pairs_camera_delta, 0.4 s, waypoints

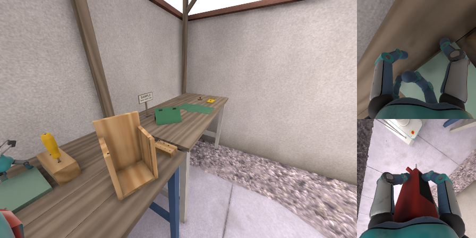R 300 88 46, -2 90 43, 70 -29 65, 34, tips 0 -25 122, 22 0 122, 0 23 122, -25 0 122. L -668 233 461, -28 79 55, 50 -37 78, 111, tips 0 65 124, 32 0 123, 0 -59 125, 17 0 79. Base. Head 35 25. Camera 1270, 0 -91 -42

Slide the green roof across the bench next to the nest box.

R: position x=+0 y=-1 z=+0 grip=-15 thumb thumb_x=+0 thumb_y=+39 thumb_z=-31 index index_x=-47 index_y=+0 index_z=-49 middle middle_x=+1 middle_y=-48 middle_z=-50 ring ring_x=+50 ring_y=+0 ring_z=-51 | L: position x=+2 y=+1 z=+0 rotation rx=+0.0 ry=-0.1 rz=-0.1 grip=-1 thumb thumb_x=+0 thumb_y=-5 thumb_z=-1 index index_x=+0 index_y=+0 index_z=+0 middle middle_x=+0 middle_y=-4 middle_z=-5 ring ring_x=+0 ring_y=+0 ring_z=+0 | base forward=+0 left=+0 turn_left=+0.0 | head pan=+0.0 tilt=+0.1
